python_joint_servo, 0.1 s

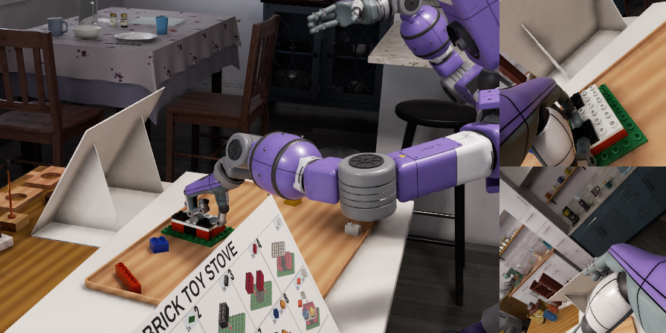R joints 77 72 3 116 -83 62 -91, 495 -248 417, 28 94 -20, 94 -31 -12, 96, tips 15 -12 123, 21 106 124, 4 106 125, -13 107 122. L joints 111 48 -83 85 66 -51 28, 659 203 39, 4 -4 -100, -96 28 -4, 8, tips 17 -31 106, 18 -63 107, 7 -45 63, -11 -43 56. Torso joints 323. Base. Camera 190 1570 680, 25 -91 -33, -96 -28 3
right.servo_j([1.338, 1.248, 0.048, 2.017, -1.441, 1.084, -1.582])
right.gripper.move(0.096)
right.move_thumb(0.015, -0.012, 0.123)
right.move_index(0.021, 0.106, 0.124)
right.move_middle(0.004, 0.106, 0.125)
right.move_ring(-0.013, 0.107, 0.122)
left.servo_j([1.944, 0.834, -1.446, 1.490, 1.157, -0.887, 0.483])
left.gripper.move(0.008)
left.move_thumb(0.017, -0.031, 0.106)
left.move_index(0.018, -0.063, 0.107)
left.move_middle(0.007, -0.045, 0.063)
left.move_ring(-0.011, -0.043, 0.056)
torso.move(0.323)
base.move(0.000, 0.000, 0.000)

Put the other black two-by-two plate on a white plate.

right.servo_j([1.348, 1.246, 0.038, 2.013, -1.444, 1.085, -1.583])
left.servo_j([1.932, 0.829, -1.454, 1.482, 1.152, -0.879, 0.483])
left.gripper.move(0.009)
left.move_thumb(0.017, -0.030, 0.106)
left.move_index(0.018, -0.064, 0.107)
left.move_ring(-0.010, -0.043, 0.056)
